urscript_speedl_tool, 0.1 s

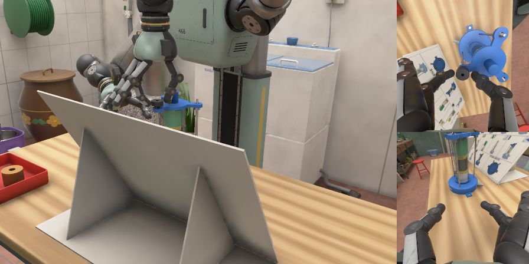R -179 346 1019, 57 34 -74, -79 0 -61, 70, tips 0 -44 145, 23 103 129, 0 43 146, -23 102 129. L -86 228 811, 1 100 0, 85 -1 53, 31, tips 0 25 145, 23 -96 135, 0 -24 147, -23 -102 129. Camera 438, 1 35 94, 100 -2 0

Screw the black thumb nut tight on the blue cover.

speedl(in_tool([0.000, 0.000, -0.001, 0.00, 0.00, 0.00]), a=5) # right
rq_move(113) # right
set_thumb([0.000, 0.000, 0.000]) # right
set_index([0.000, 0.000, 0.000]) # right
set_middle([0.000, 0.000, 0.000]) # right
set_ring([0.000, 0.000, 0.000]) # right
speedl(in_tool([-0.002, 0.009, 0.000, -0.01, -0.04, -0.99]), a=5) # left
rq_move(232) # left
set_thumb([0.000, 0.000, 0.000]) # left
set_index([0.000, 0.000, 0.000]) # left
set_middle([0.000, 0.000, 0.000]) # left
set_ring([0.000, 0.000, 0.000]) # left
